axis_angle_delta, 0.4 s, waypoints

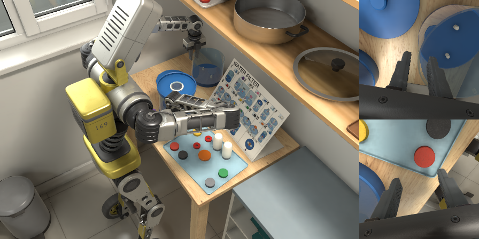R 267 -35 862, 0 0 -100, -77 -64 0, 53. L 605 290 930, 0 0 -100, 99 -11 0, 25. Base. Camera -286 -911 2134, 36 55 -75, 83 -56 0

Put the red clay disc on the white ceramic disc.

right position: -0.7 -1.2 -6.9; rotation: 0.67 -0.66 0.34 0.1
left position: 0.0 0.0 0.0
base: 0.0 0.0 0.0
